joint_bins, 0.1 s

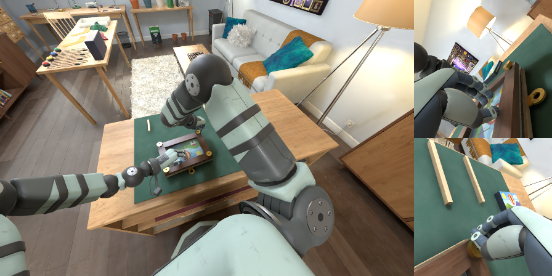R joints 125 -4 15 95 52 -19 63, 530 -263 58, 0 -1 -100, 26 -97 1, 0, tips 25 44 96, 18 45 103, 4 49 104, -9 36 46. L joints 107 8 29 105 -42 7 -85, 423 -115 62, 9 -56 -82, -13 81 -57, 12, tips 14 -27 104, 20 -52 105, 5 -52 105, -8 -34 56. Torso joints 674. Base. Head -34 52. Camera 117 -42 600, 51 -34 -79, -56 -83 0

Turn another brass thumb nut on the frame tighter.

128 128 128 128 128 128 128 0 125 127 130 128 129 129 128 126 127 128 128 128 128 128 128 128 128 128 128 94 128 128 128 128 128 128 128 128 128 128 128 128 128 128 128 128 128 128
